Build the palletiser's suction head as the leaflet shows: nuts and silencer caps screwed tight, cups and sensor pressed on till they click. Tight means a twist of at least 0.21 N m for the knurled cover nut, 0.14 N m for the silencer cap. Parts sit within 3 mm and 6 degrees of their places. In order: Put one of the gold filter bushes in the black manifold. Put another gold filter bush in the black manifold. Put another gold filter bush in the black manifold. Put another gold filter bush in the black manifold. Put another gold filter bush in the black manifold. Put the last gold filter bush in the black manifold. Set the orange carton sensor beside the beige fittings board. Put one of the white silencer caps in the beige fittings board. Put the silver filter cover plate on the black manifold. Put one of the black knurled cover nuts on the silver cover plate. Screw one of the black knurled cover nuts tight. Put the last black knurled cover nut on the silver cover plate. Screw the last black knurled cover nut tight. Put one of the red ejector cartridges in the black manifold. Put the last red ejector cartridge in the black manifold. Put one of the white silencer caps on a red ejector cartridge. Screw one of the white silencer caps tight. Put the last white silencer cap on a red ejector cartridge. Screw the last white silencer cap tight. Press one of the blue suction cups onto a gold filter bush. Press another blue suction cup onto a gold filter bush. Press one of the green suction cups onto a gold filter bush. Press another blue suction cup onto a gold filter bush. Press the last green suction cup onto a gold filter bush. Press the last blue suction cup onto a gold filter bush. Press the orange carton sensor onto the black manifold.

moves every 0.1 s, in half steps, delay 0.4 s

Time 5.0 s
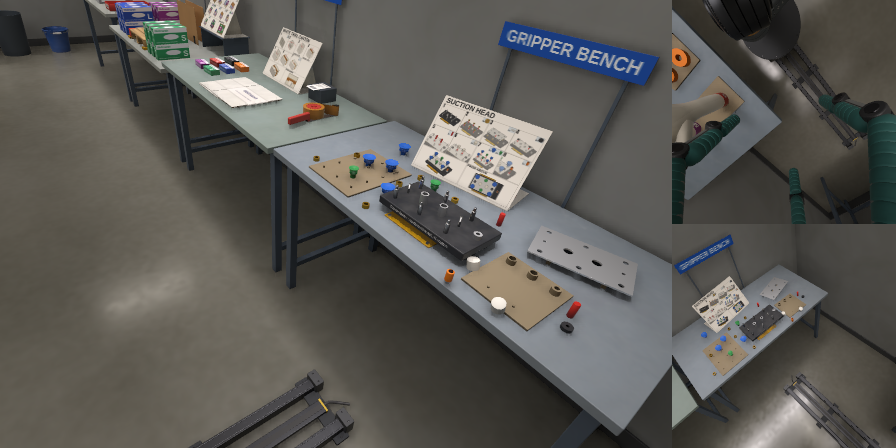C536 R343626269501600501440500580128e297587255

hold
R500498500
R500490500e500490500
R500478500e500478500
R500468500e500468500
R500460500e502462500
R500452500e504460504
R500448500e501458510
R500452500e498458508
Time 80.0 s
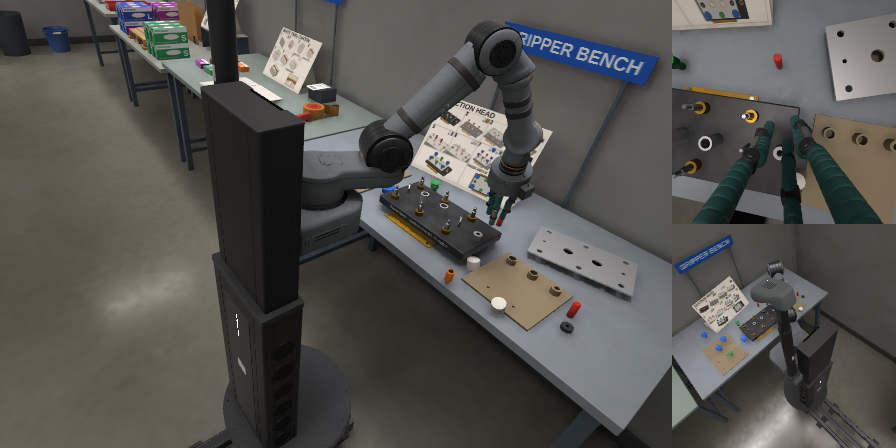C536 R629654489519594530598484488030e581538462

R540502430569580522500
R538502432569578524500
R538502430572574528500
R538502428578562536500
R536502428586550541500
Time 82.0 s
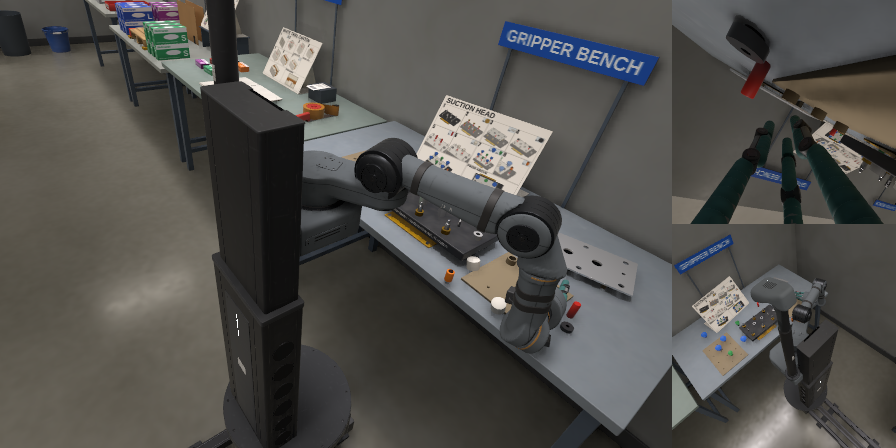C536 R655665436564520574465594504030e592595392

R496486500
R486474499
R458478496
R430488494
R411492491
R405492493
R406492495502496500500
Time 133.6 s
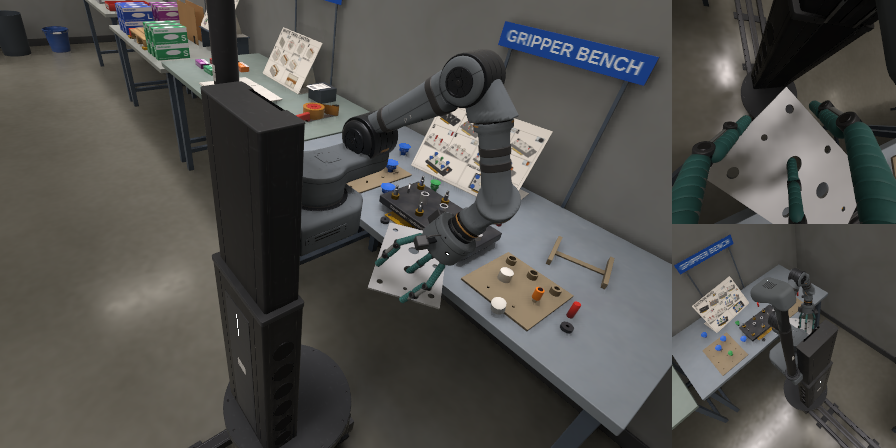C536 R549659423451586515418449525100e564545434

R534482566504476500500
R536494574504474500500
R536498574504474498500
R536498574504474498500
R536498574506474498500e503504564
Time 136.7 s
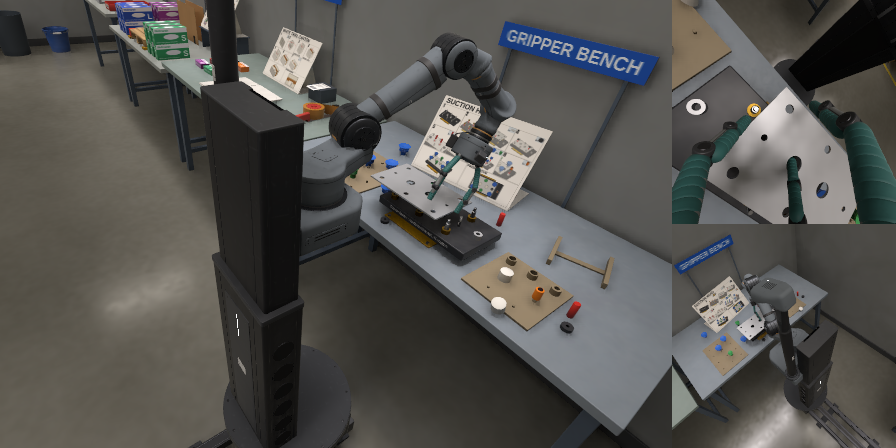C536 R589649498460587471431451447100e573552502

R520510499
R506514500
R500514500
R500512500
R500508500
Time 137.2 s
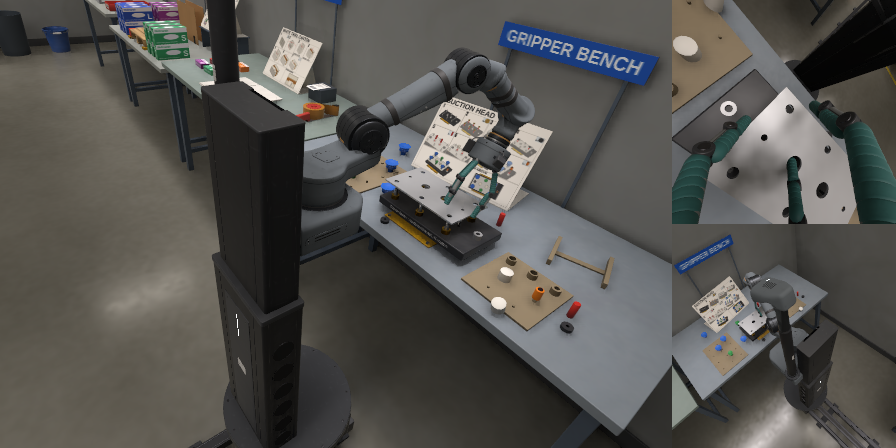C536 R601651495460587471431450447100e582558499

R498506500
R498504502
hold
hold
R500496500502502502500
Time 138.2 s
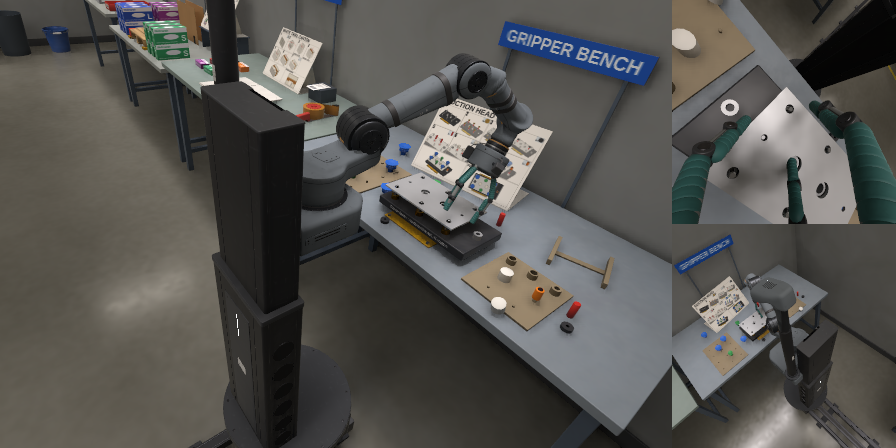C536 R601656495460587471430450448100e584562499

hold
R500494500
R500494500504500502514
R500496500504500502510
hold
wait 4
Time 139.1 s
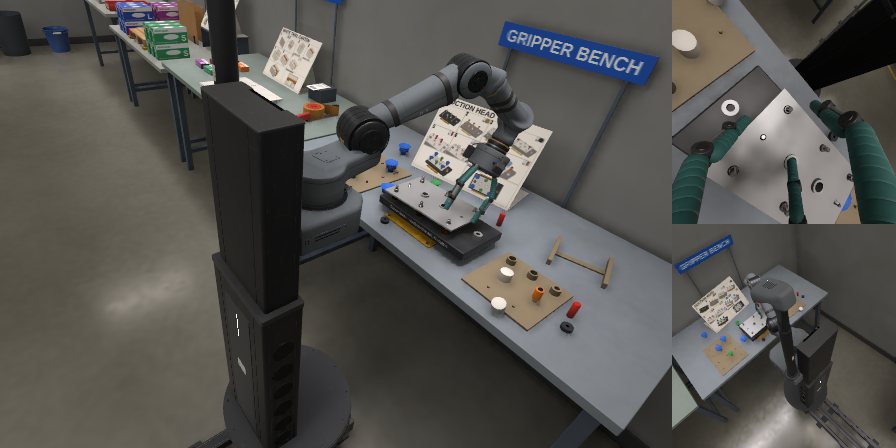C536 R601655495460587472431451448105e584561499

hold
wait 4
R508488496500504500460
R517478485500510496460
R534484458500520492460e508494464
R544498432499532488460e517502445
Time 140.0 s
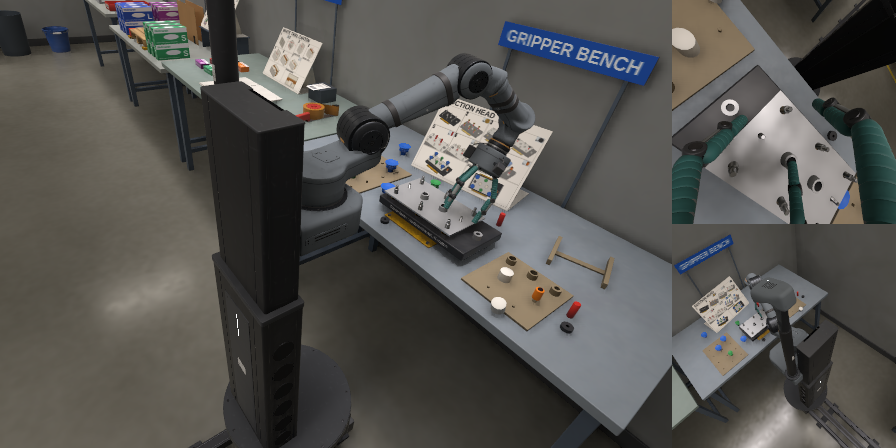C536 R601655495459587473431451447110e584561498

R554506417499538484460
R558508415499540484460
R558508415499540484466
R557508413497538482500
R555508413497538482500
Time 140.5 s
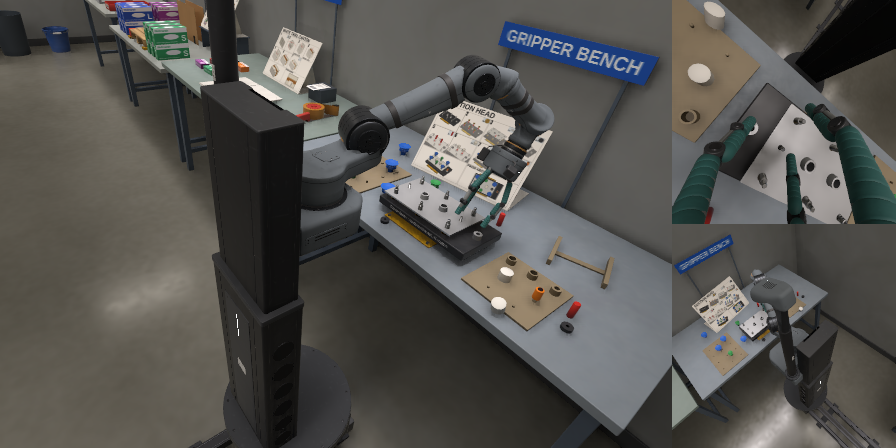C536 R609653484461590480419456462082e586561491

R557506413497540482500
R559506413499540482500
R557508413499540482500e511524435
R557508411499540482500
R558508415499538482500
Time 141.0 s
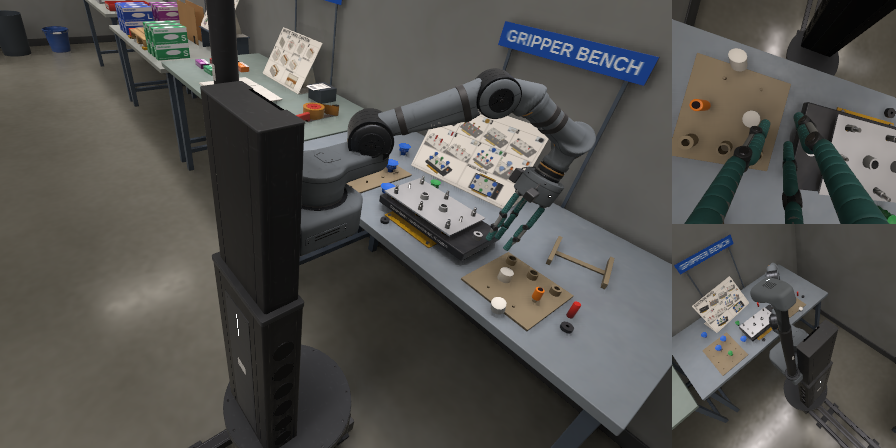C536 R625655460470595491405470497044e593562471

R559508413497538482500
R557508413497540482500
R558508415499540482500
R556510419499538482500
R547522433497530484500
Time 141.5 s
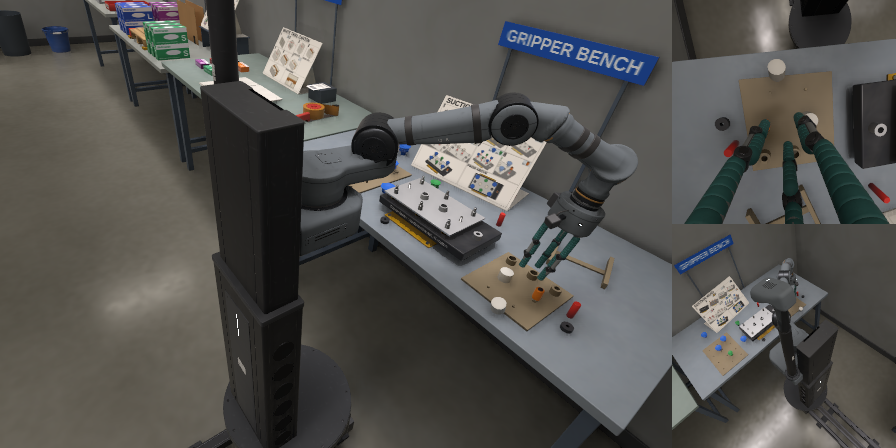C536 R641657436484599499407485534044e597569452

R534534454499522488500
R521540477500512492500
R509542489e502536496
R504534498
R502524502
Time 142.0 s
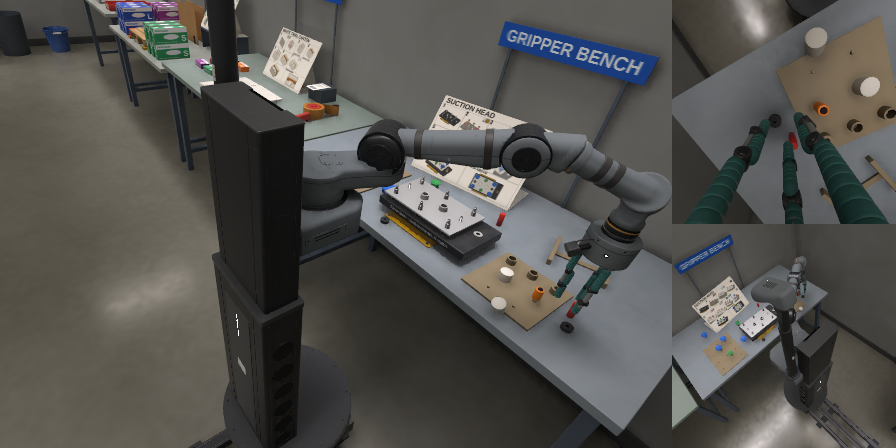C536 R654661415497600501423497563044e601578435

R502510502
hold
hold
R500500502
hold
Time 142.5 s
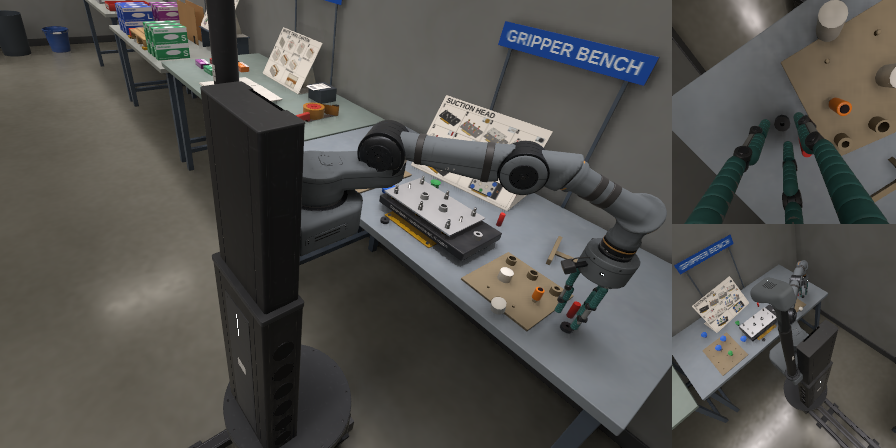C536 R656670412500600501425499566044e602586432

hold
hold
R502516498500500500506
R506532496
R506538498
R504534498
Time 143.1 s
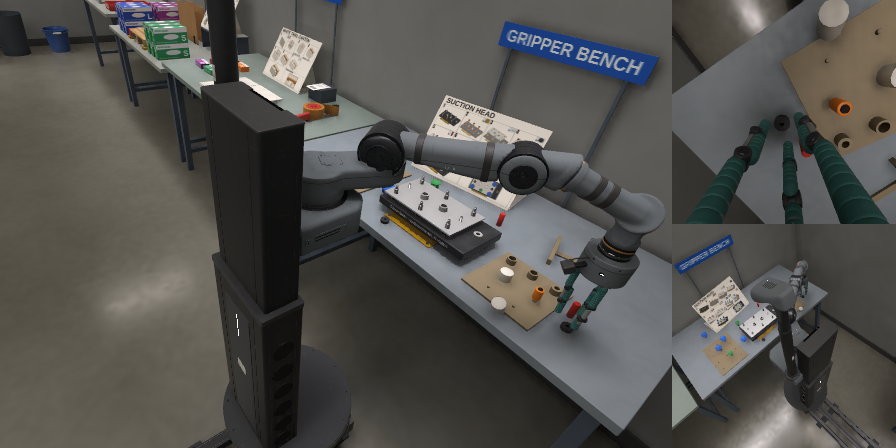C536 R656670412500600501425500566044e602586432

R502524500
R500516500500500498473
R500510500
R500504500500500500500
hold
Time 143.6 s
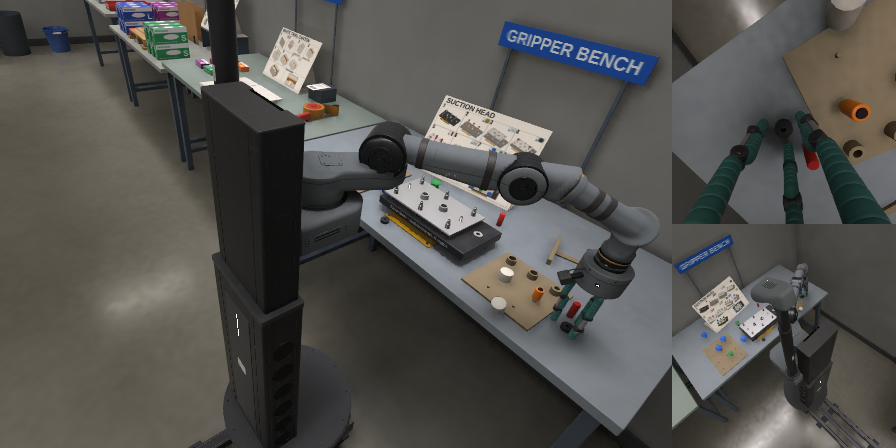C536 R657678412500600500425499566050e603592431

hold
hold
R500496502
R500480502500500500493
R500462502500500500504
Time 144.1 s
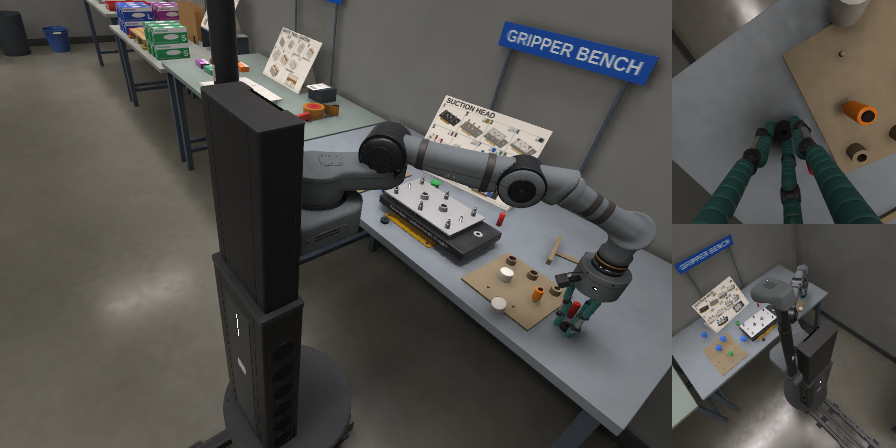C536 R657679411500600501425500566028e603593431

R494448508
R487440521500496500500
R474444543500480502500e478444543
R461454564498464502500e471442562
R452468579498456502500e462444572
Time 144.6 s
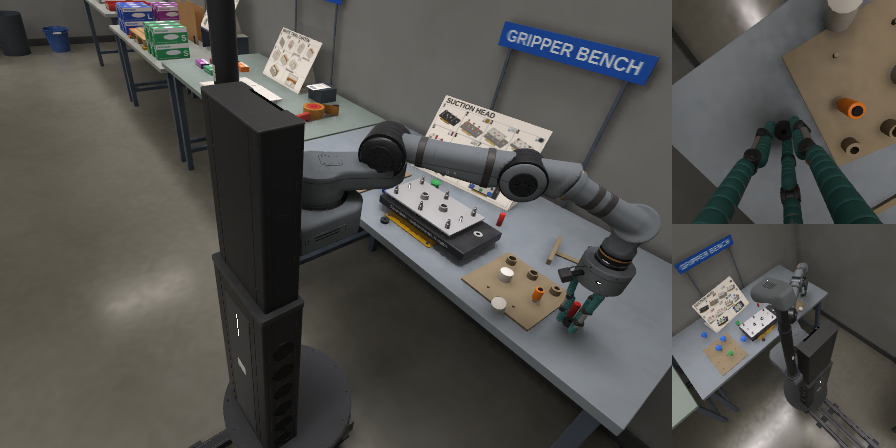C536 R657674412500600500425500566028e603590431

R447478587498454502500e458448574
R445484591500454502500e454456573
R445484591500454504500e456458568
R447484591500454504500
R447484591500454502500
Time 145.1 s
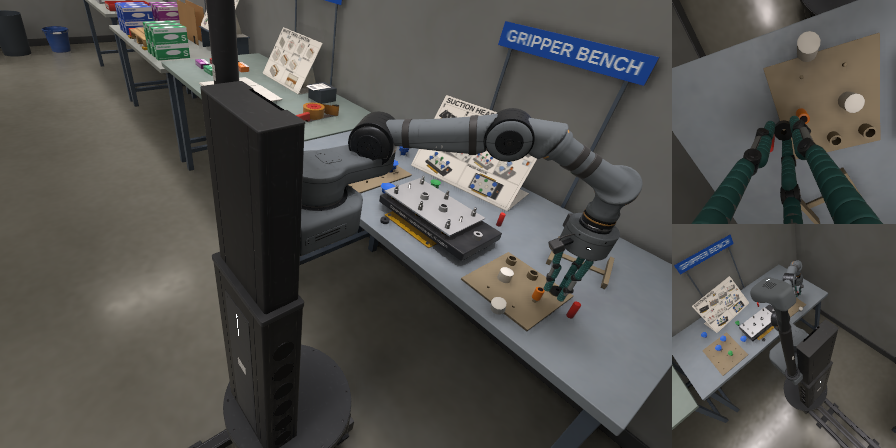C536 R648661427501600500410501543028e595575444

R445484593500452502500
R445484593498454502500
R447484591498454502500
R447484589500454502500
R447484591500454502500
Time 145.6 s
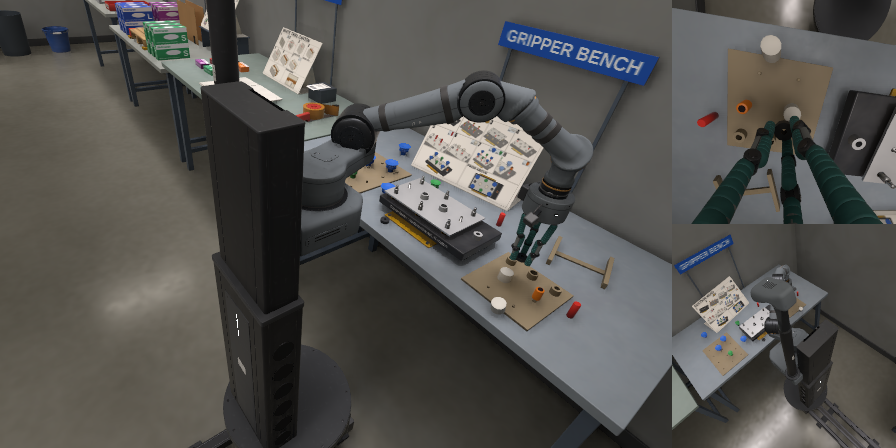C536 R634657452501600501400501500028e582562463

R447484589500456502500e455476552
R447484589500456502500e453484553
R448486583500458502500
R460494568500466500500
R473504550502474500500
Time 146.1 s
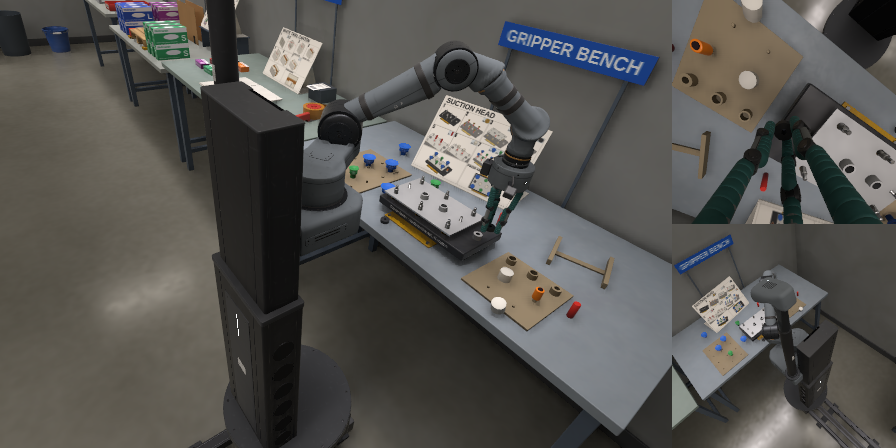C536 R619653477500600500410500457028e569552479

R487512527502486502500
R494516508
R500510500500500500500
hold
hold
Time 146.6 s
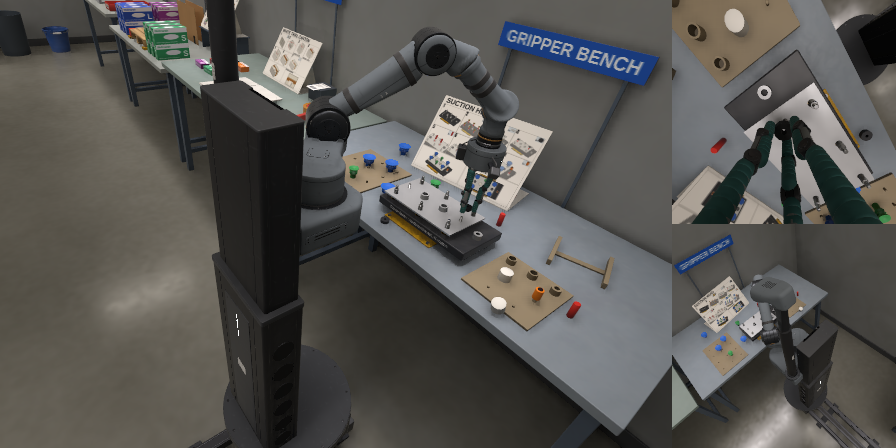C536 R608651496500600500428500430027e558548491

hold
hold
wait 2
R500508500
R500518500
R498520500
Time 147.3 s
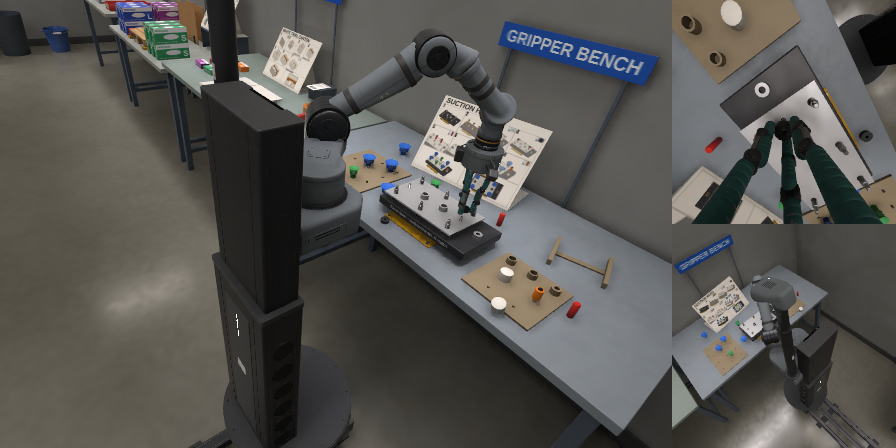C536 R608653496500600500429500430027e558549492

R500516500
R500512500
R500512500
hold
hold
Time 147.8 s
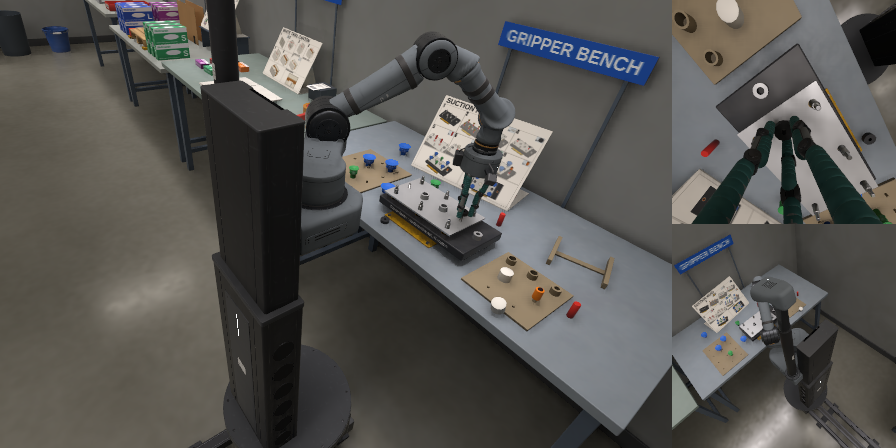C536 R608657496500600500429500430027e559550492

hold
R500506498
R500512498
R500514498
R500510498500508500500
R500506498500550500500
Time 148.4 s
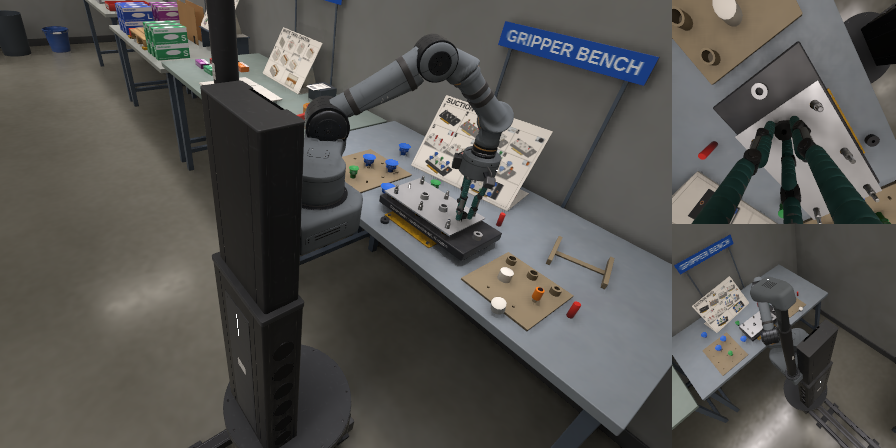C536 R608658496500600500429500430027e560551492

R500502498500594500500
R500502498500612500500
R500502498500618502500e490512499
R498502498500618502500
R498502498500618500500
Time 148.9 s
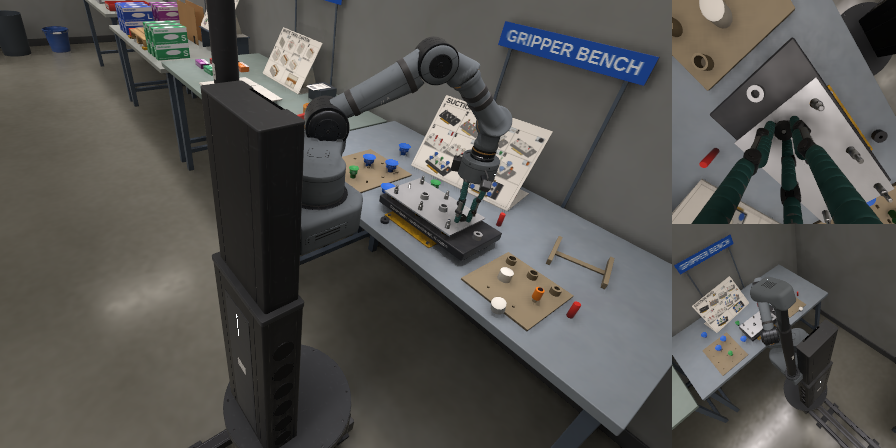C536 R608661497500600500418500442028e561553492

R498502498500616502500
R498502498500618502500
R498502498500618500500
R498502498500616500500
R498502498500616502500e492514500
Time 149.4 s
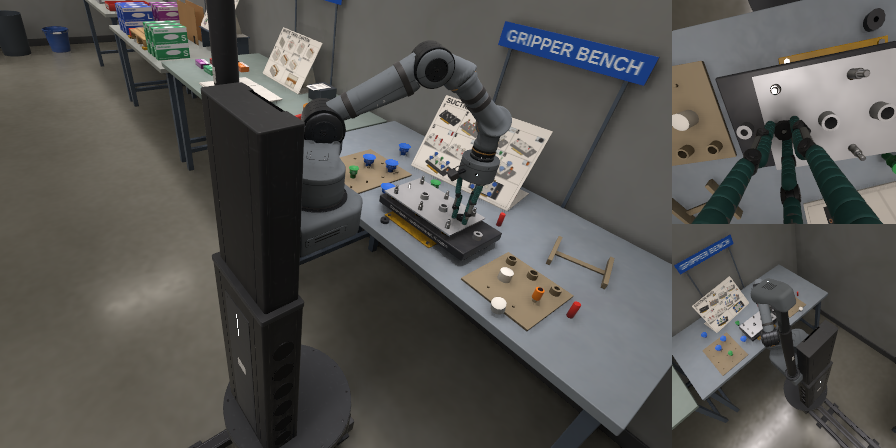C536 R608661497501600500411500546028e559555492

R498502500500618502500
R498502500500618500500
R498502500500616500500
R498502500500616500500
R498502500500618500500
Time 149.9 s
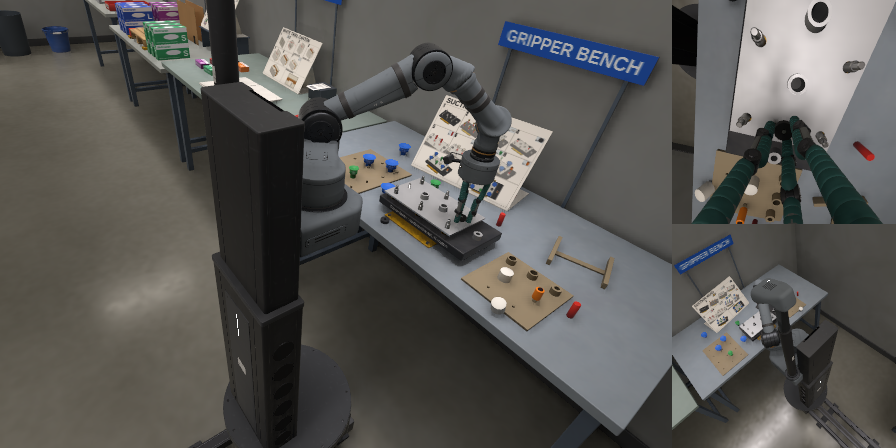C536 R608661496500600500503500600028e558557492

R500502500500618500500
R500502500500618500500
R500502500500616500500
R500502500500616500500
R500502500500616500500e492520496
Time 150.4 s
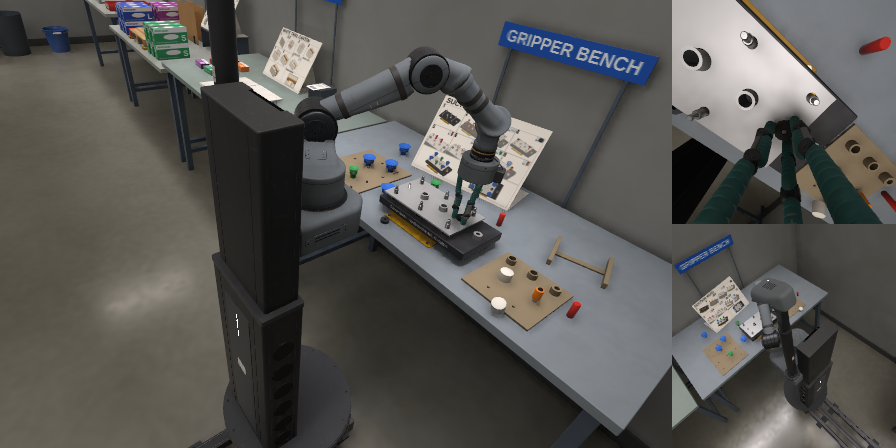C536 R608661496500600500591500541028e557559492

R500502500500616500500
R500502500500616500500
R502502498500608500500
R500502498500568500500
R500502498500524500500
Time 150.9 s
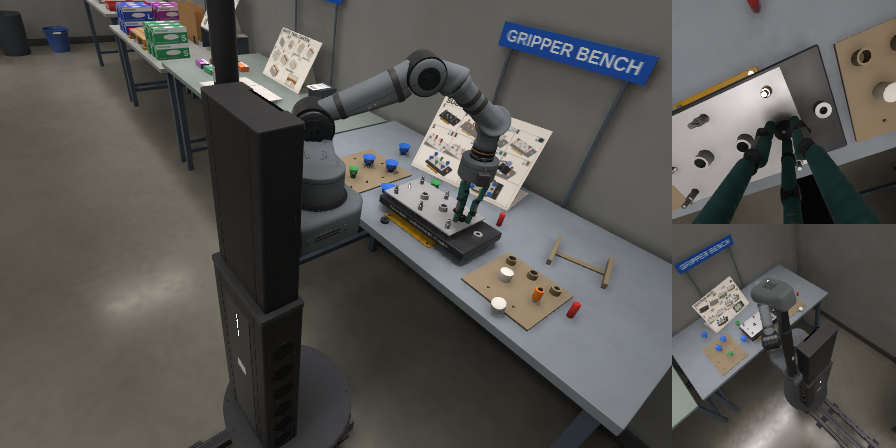C536 R608661496500600500577500436028e556561492

hold
hold
R500502498500498500515
R500502498500490500509
R502502500500450500500e500502500
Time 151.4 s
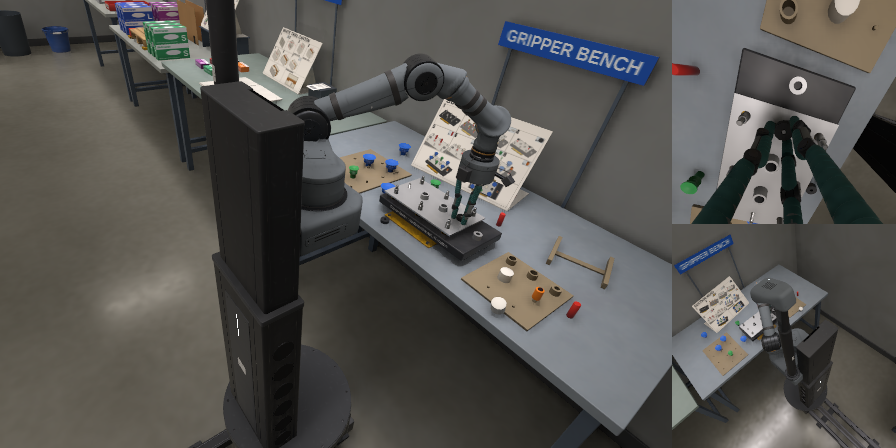C536 R608661497500600500512500401028e555563492

R502500502500406500500
R500500500500388500500
R500500500500386500500
R500498500500384498500e498496500
R500498500500386498500
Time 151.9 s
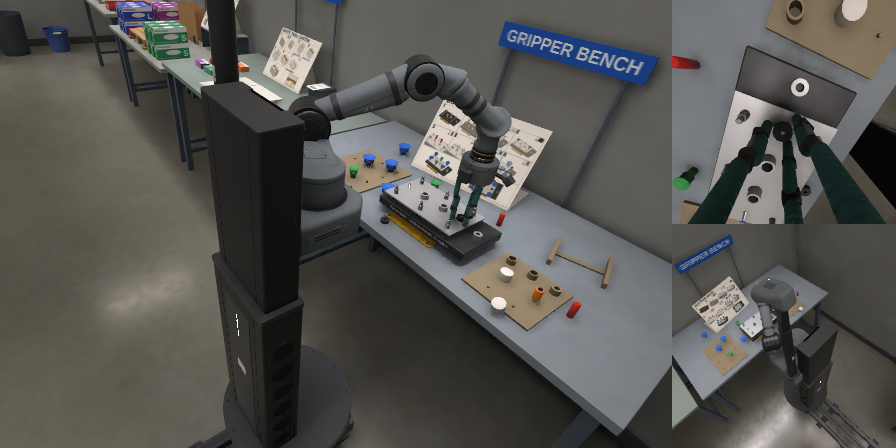C536 R608662496500600500528500404037e555563492

R500500500500386500500
R500500500500386500500
R502500500500386500500
R500498502500384500500
R500500500500386500500
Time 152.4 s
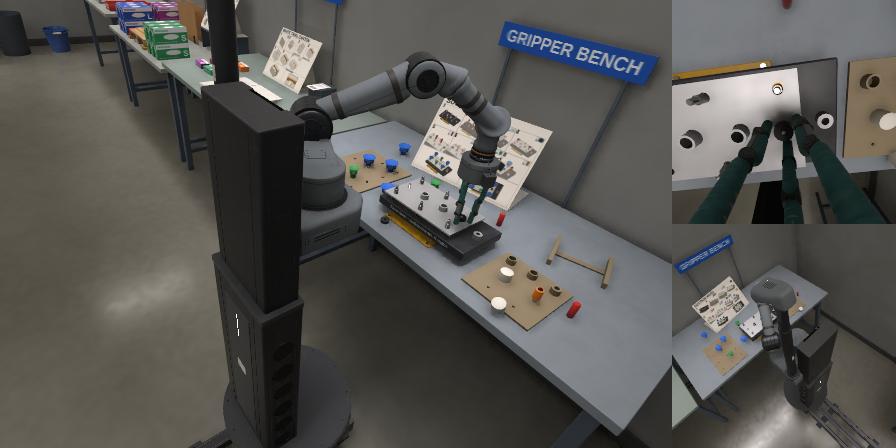C536 R608661496501600500598499480037e556561492

R500500500500388500500e502496500
R500500498500386500500
R498500500500386500500
R500500500500386500500
R500500500500386500500e506500500
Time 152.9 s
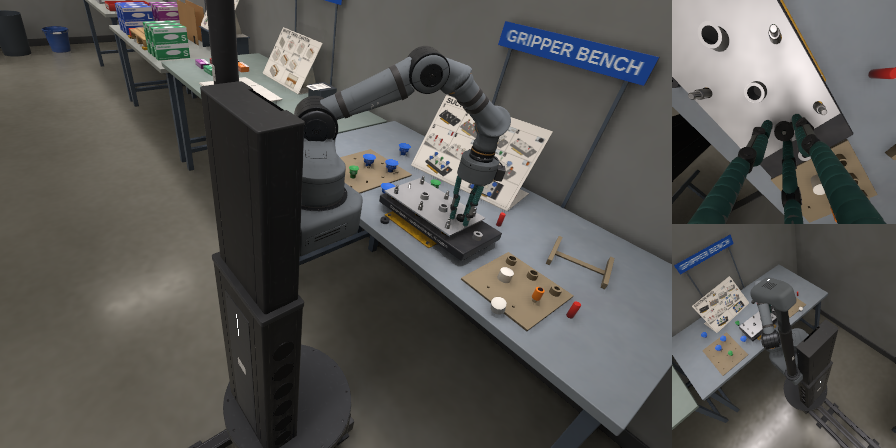C536 R608661496501600500563500578037e557558492

R500500500500386500500
R500500500500384500500
R500500500500386500500
R500500500500386500500
R500500500500386500500
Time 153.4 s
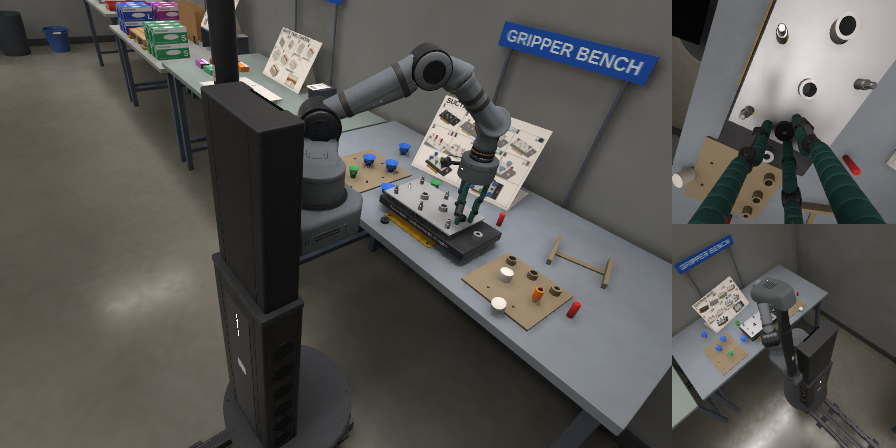C536 R608662496500600500460500592037e558556492

R500500500500386500500e504498500
R502500500498386500500
R500500500498386500500
R500500500500386500500
R500500500500394500487
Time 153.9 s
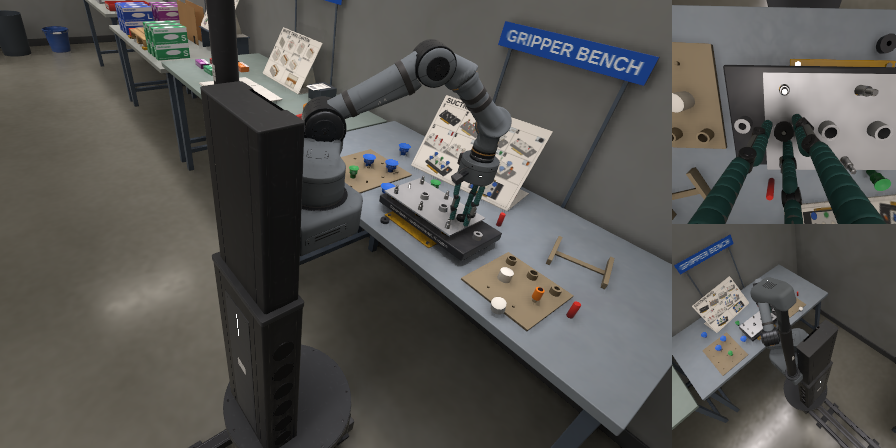C536 R608662496500600501400500506037e560554492

R498500498500436500500
R500500500500486500500
R500500500500546500500
R500500500500594500500e490510501
R500500500500614500500
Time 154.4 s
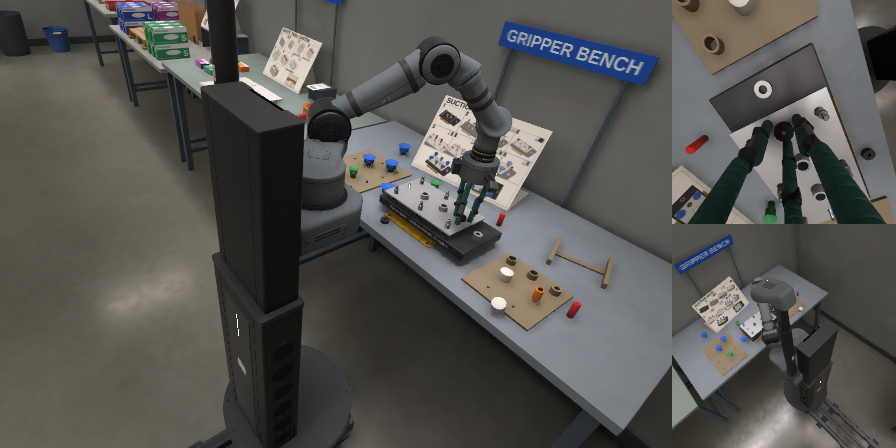C536 R608662496500600500447500415037e562552492

R500500500500618500493
R500500498500618500504
R500500498500616500500
R500500498500616500500
R500500498500616500500
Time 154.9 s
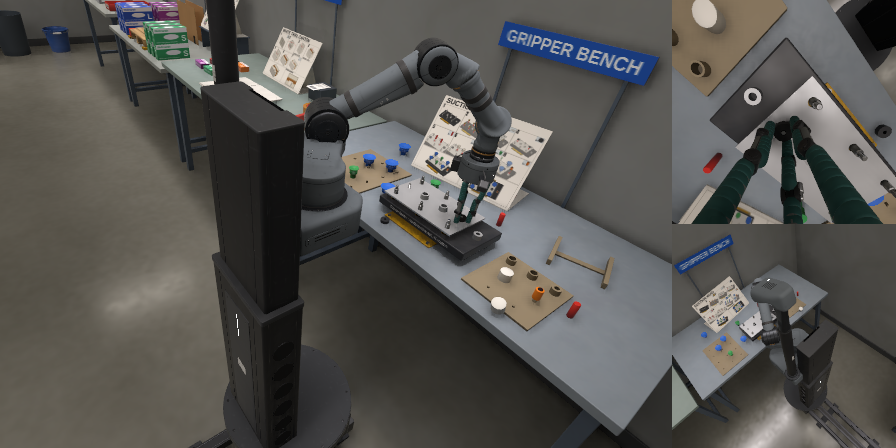C536 R608662496500600500413500450028e561554492

R500500498502616500500e492516498
R500500498502616500500
R500500498500616500500
R500500498500618500500
R500500498500616500500
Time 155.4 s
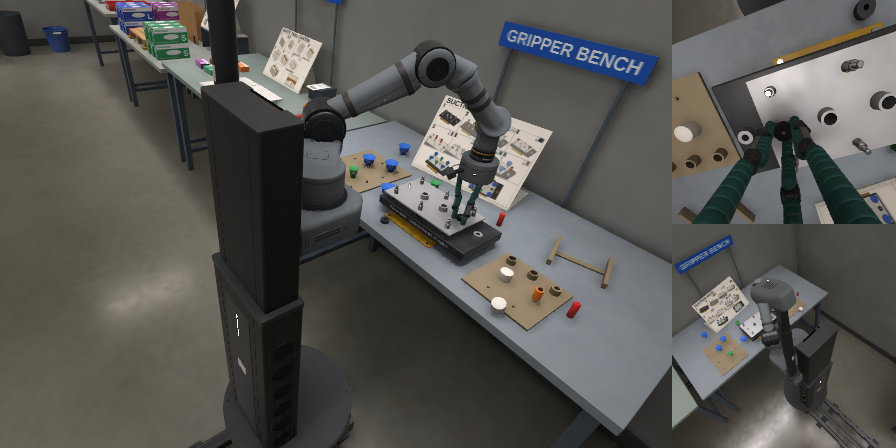C536 R608662497500600500417500556027e560555492

R500500498500616500500e492510500
R498500498500616500500
R498500498500616500500
R498500498500616502500
R498500498500616502500
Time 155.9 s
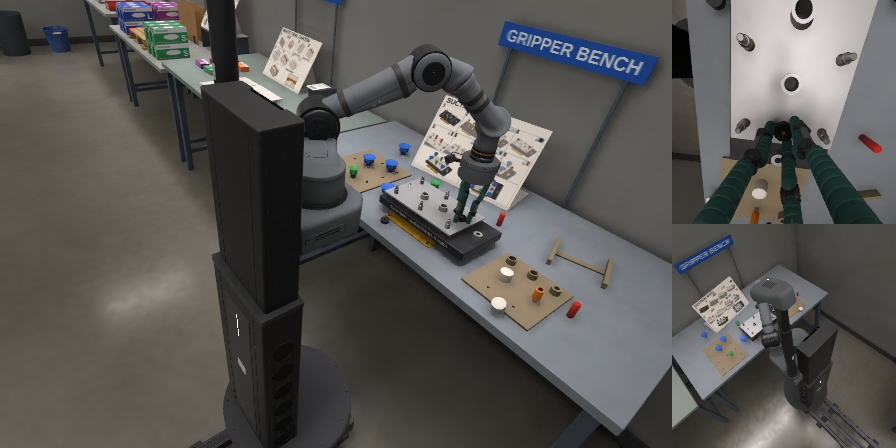C536 R608662497500600500514500599027e558557492

R498500498500616500500
R498500498500616500500
R498500500500618500500
R498500500500616500500
R498502500500618502500e494522496
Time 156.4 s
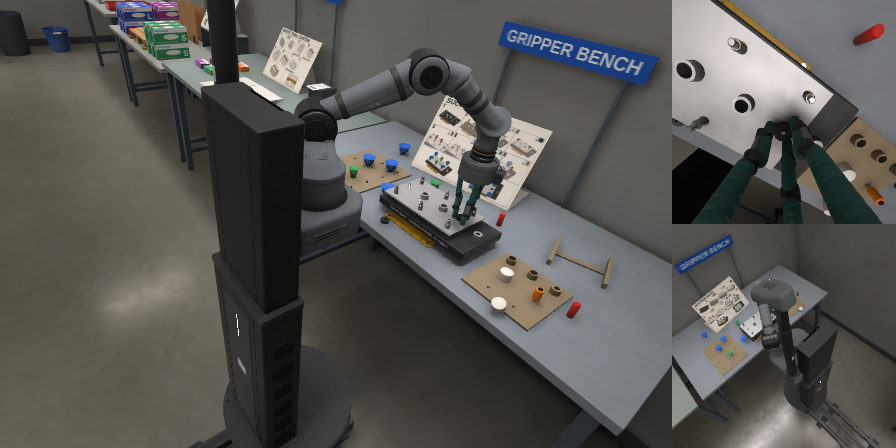C536 R608662496500600500595500531027e557559492

R498502500500618502500
R498502500500618500500
R500502500500608500500
R500500500500566500500
R500500500500522500500
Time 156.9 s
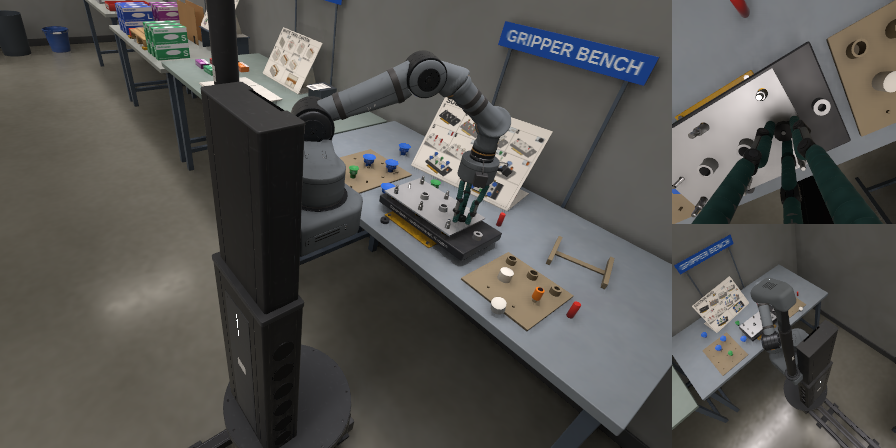C536 R608662496500600500570500428027e556562492

hold
hold
R500500500500500500514
R500500500500492500510
R500500500500450500500
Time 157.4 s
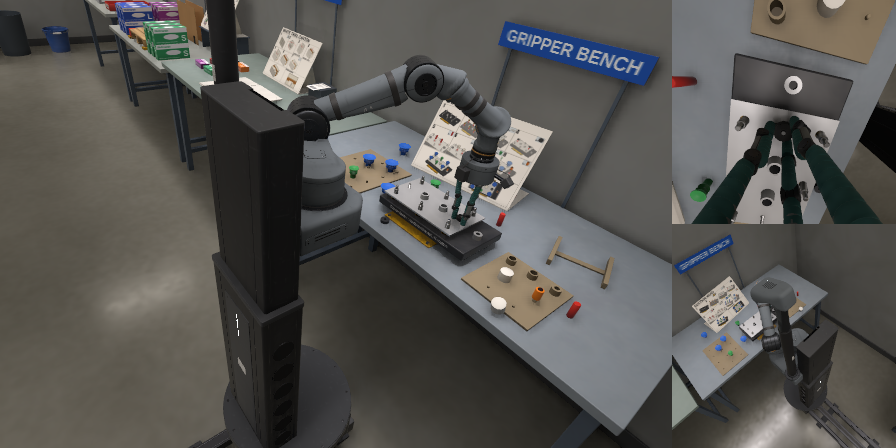C536 R608662496500600500502500400027e555563492

R500500500500406500500e500498500
R500500500500388500500
R500500500500384500500
R500500500500382500500
R502500500500384500500
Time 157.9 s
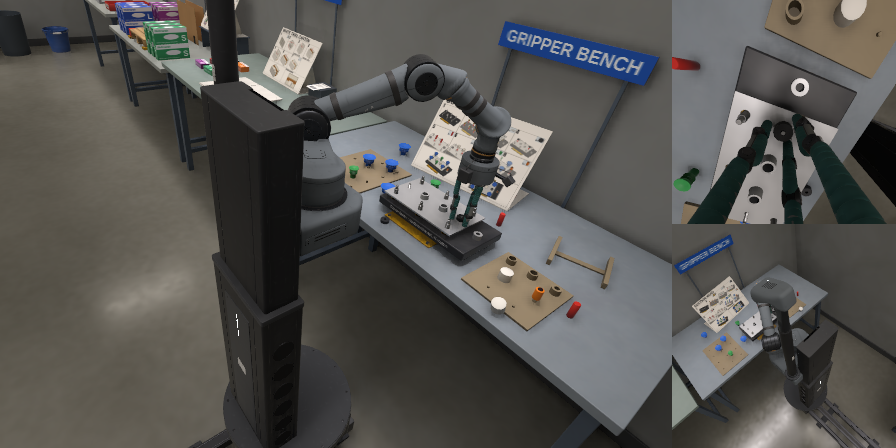C536 R608662496500600500528500404038e555563492

R500500502500384500500
R500500500500384500500e502496500
R500500500502384500500
R500500498502384500500
R500500500500384500500
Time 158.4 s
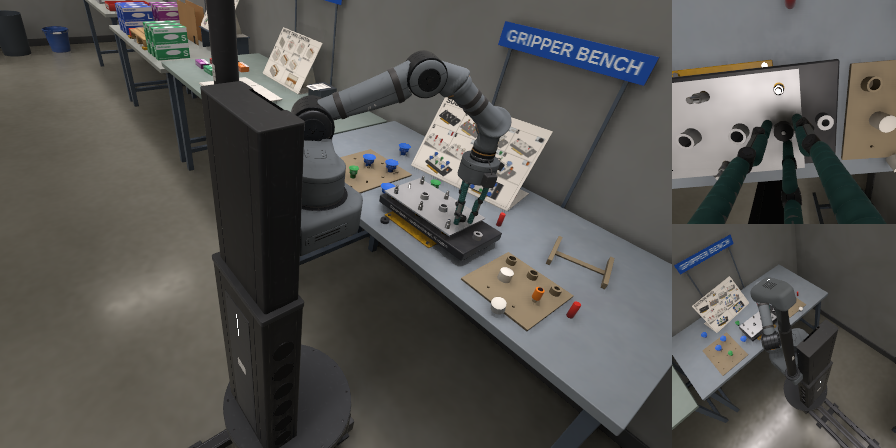C536 R608662496500600499598500482038e556561492

R500500502500386500500
R500500500500384500500e502494500
R500500500500382500500
R500500498500382500500
R500500498500382500500e500492498
